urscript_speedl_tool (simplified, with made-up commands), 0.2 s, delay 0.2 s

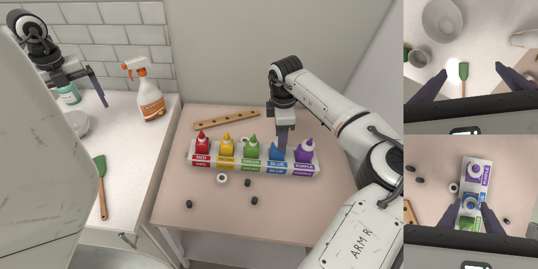R 226 553 439, 17 99 -2, -14 0 -99, 53. L -397 440 491, 0 100 0, 84 0 55, 128. Base. Camera 1538, -4 76 65, 100 6 0

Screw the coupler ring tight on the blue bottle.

right: speedl(in_tool([-0.001, -0.001, 0.004, 0.03, -0.23, -0.48]), a=5)
right: rq_move(150)
left: speedl(in_tool([0.000, 0.000, 0.000, 0.00, 0.00, 0.00]), a=5)
left: rq_move(0)
set_base([0.000, 0.000, 0.00])
